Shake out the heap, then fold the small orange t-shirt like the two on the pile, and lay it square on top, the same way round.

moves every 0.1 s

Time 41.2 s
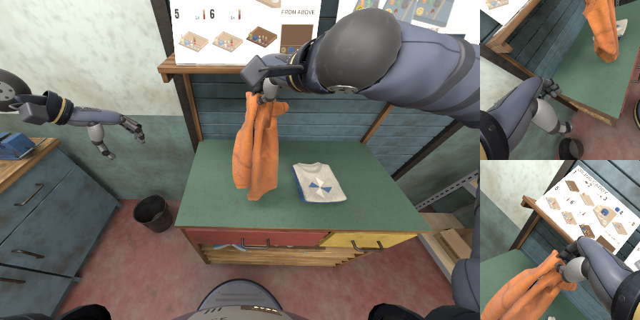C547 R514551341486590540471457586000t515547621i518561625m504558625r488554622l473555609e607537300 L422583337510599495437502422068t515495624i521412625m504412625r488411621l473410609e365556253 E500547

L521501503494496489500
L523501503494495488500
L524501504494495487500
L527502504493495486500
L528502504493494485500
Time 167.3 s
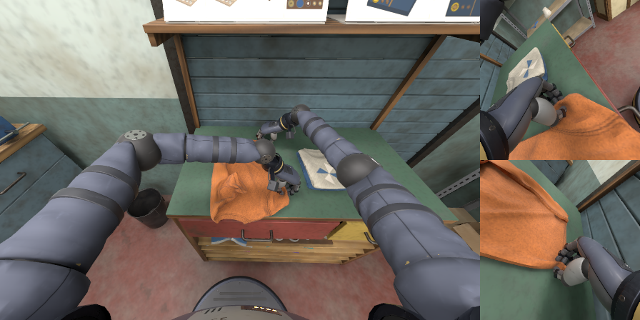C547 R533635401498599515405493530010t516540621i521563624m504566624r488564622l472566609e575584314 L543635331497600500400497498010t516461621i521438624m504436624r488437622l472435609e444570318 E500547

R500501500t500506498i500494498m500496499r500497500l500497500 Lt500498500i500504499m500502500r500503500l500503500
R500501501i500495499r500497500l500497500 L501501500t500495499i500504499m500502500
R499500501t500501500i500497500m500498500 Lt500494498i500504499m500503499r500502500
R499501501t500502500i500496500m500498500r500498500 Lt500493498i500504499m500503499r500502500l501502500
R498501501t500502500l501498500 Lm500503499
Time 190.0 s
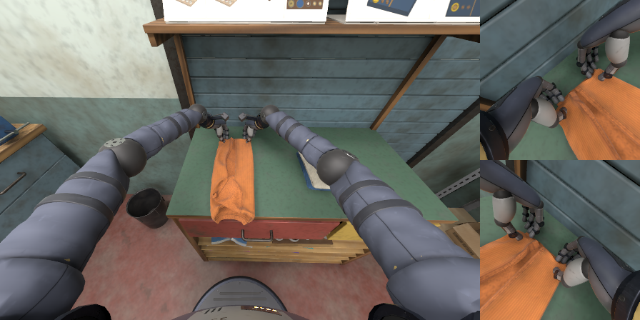C547 R510635406480598492474503597014t516537621i521564624m504568624r488567622l472569609e563582316 L482635407520598491471497404014t516463621i521437624m504432624r487433622l472432609e433574317 E500547

R501501497t500505499i500495500m500495500r500496500l501496500 L498501496i500504500m500503500l500503500
R501501496r500496500l501496500 L499501496t500496500i500504500m500504500r500505500l500503500e494496500
R500501496i500497500m500497500r500495500l500496500 L499501496t500497499i500504499m500504499r500505500l500504500
R501501496t500500501i500499500r500495500l500497500 L499501496m500504500r500505500l500504500
R501501496i500499500m500498500l500497500 L498501497t500498500i500503500r500504500l500504500
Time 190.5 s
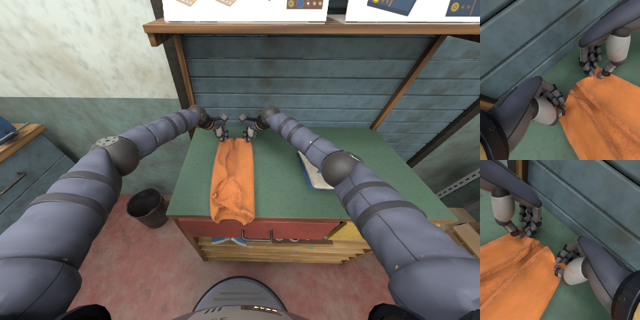C547 R511634404480598492474503597004t516541621i521559624m504563625r488561622l472562609e566583315 L482635405520598491471497404003t516457620i521442623m504437624r487438622l472437610e429573316 E500547

R501501497t500501500i500498499m500498499r500497499 L499501497t500497500m500502500
R500501498t500500501i500499500m500498500r500497499l500498500 Li500503500m500502500r500503500
Rt500497501 L500501498t500499500m500502500r500503500l500502500
Rt499496502i500501501r500498500l500499500 Lt499502501i500502500r500504500l500502500
Rt499496501r500498500l500498500 Lt499504501i500501500l500502500
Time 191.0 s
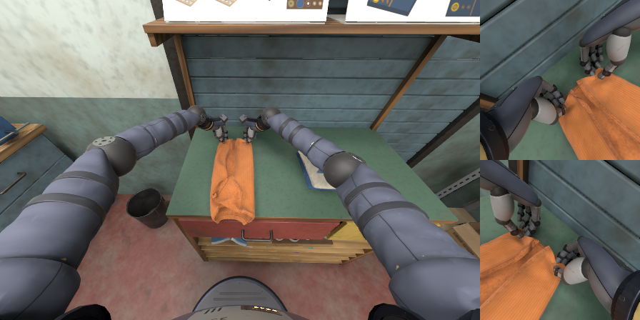C547 R511635404480598492474503597006t516539622i521558624m504562625r488558621l472560609e567584315 L482634404520598491471497404002t516458621i521443624m504440624r487442622l472441610e428572316 E500547

Lt499504501
R500501499 Lt500504502i500499501m500500501r500500499l500499500
Rt500501500i500499500m500498500 L499501499t500505502i500497501m500501501r500497499l500496500
Rt500506498i500496499m500497499 Lt500499500i500501500m500500501r500502500l500501500
Rt501512496i500494498m500495499 Lt501491497i499506498m500503499r500503500l500503500
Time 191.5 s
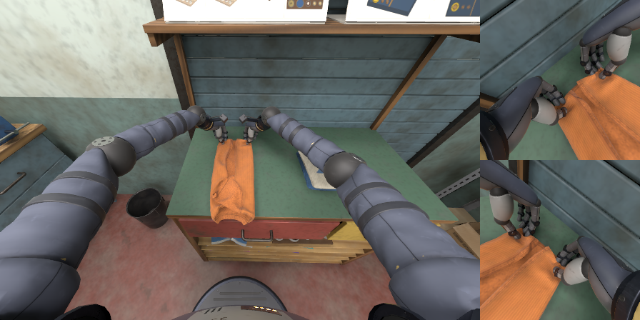C547 R511635403480598492474503597006t516539623i521558625m504561625r488556621l472558609e568584315 L482635404520598491471497404008t515463623i521442625m504439625r487442622l472440610e428572316 E500547

Rt501511496i500494498r500499500
hold
Rt501508497m500496499l500499500 Li500503499l500501500
Ri499494498 Lt500497500i500502500r500501500
Rt501509497r500499500
Lt500497499i500503499r500501500l500501500
Ri500493498m500496499l500499500 Lt500496499i500504499m500502500r500502500l500502500
hold
Lt500495499
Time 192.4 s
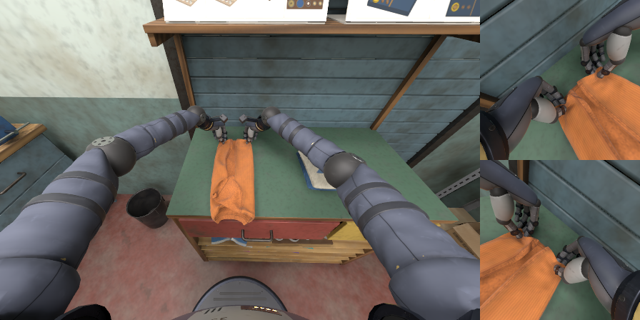C547 R511635403480598492474503597001t516542622i521557625m504559625r488554621l472556609e568584315 L482635404520598491471497404000t516458623i521444625m504443625r487447621l472446610e428573316 E500547

Rt501510497r500499500 Li500505498r500501500
Rt501510496 Lt500497499i500504499r500501500l501501500
Ri500492497m501495498l500499500
Rt501510496r500499500
Lt500496499
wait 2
R500497499 L500497500m500502500r500501500
R500493499 L500494499l500501500
R500489499t500508497i499493498m500496499 L500490499i500504499
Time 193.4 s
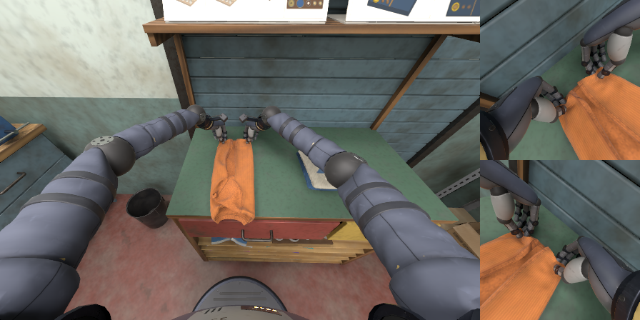C547 R511633403480598491474503597000t516542622i522557625m504558625r488553621l472555609e568583315 L481634404520598491471497404000t516459623i521445625m504444625r487449622l473447610e427572316 E500547

R499487499t500503499i499496499m500498500 L500487499i500505499
R499486499t500501500 L500486498t500495498
R500485499 L500486498r500501500
R500484498l500499500 L499485497l500501500
R500484496501500500500t500503499r500499500 L500483496501500500500
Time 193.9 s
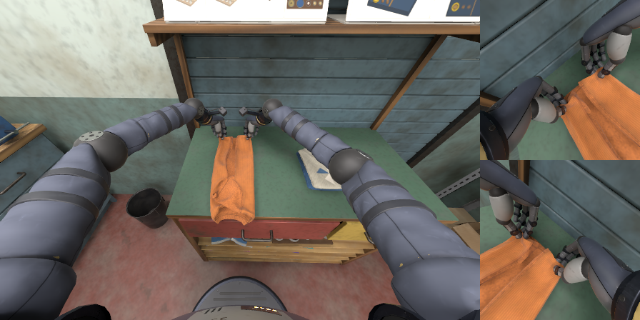C547 R511626402480598492474503597001t516541623i521556625m504557625r488553621l472555609e570581315 L481626403520598491471497404000t515459623i521445626m504444625r487450622l473448610e424568315 E500547

R500483494502500500500 L500483494502500500500
R501482493502500500500 L500483493
R501485494 L501485493501500500500e490488497
R500489495501500500500 L500489495501500500500
R500494497 L500494498
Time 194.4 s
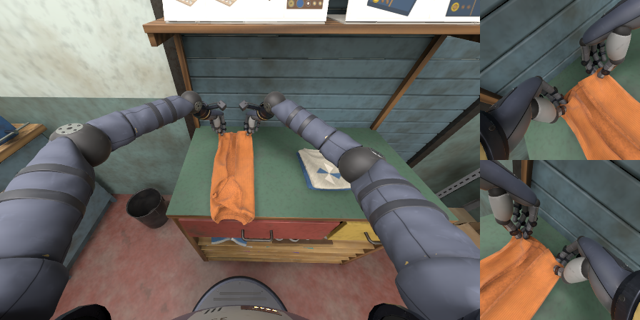C547 R511618399480598495474500597001t516541623i521556625m504557625r488552621l472554609e576579315 L481618400520598494471500404000t515459623i521445626m504444625r487450621l473448610e418562314 E500547

Re503496500
hold
hold
hold
hold
R500504502 L500504501
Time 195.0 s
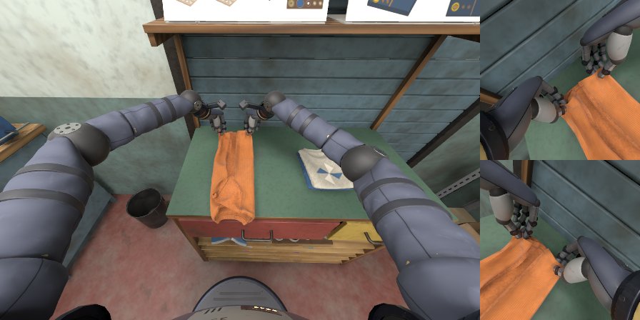C547 R511617399480598495474500597001t516541623i521556625m504557625r488552621l472554609e576578315 L481617400520598494471500404000t515459623i521445626m504444625r487450621l473448610e418562314 E500547

R500509504499500500500 L500509504500501501500
R500514505498500500500 L500514506499502502500
R500516507498500500500 L500516507
R500516506 L499515506499501501500
R500515505499500500500 L499514505499502502500
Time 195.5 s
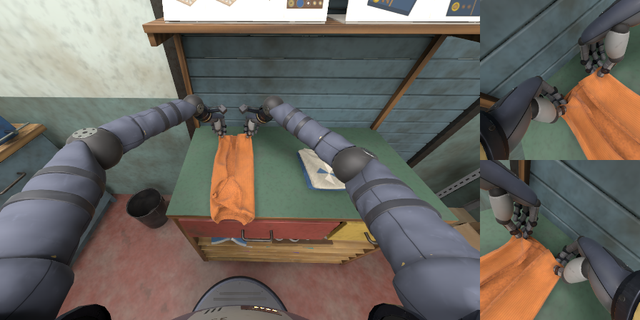C547 R511624402480598492474503597001t516541623i521556625m504557625r488552621l472554609e572580315 L481624402518598491469497405000t515459623i521445626m504444625r487450621l473448610e424567315 E500547

R500514503 L500513504500502502500
R500513502 L501512503
R501512502 L499511502501501501500
R500511502 L500510502501502502500
R499509501 L500508502501502502500
